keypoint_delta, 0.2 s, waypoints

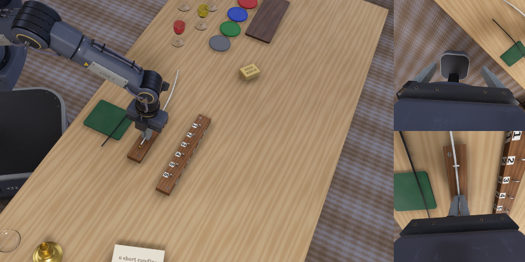R -27 1198 791, 0 100 -1, 91 0 -42, 3. L -193 972 1197, 0 100 0, 18 0 -98, 110. Camera 2036, 9 82 56, 99 -11 0

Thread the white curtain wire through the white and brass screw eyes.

R499500497505500501496501505 L501501501499499500499500500
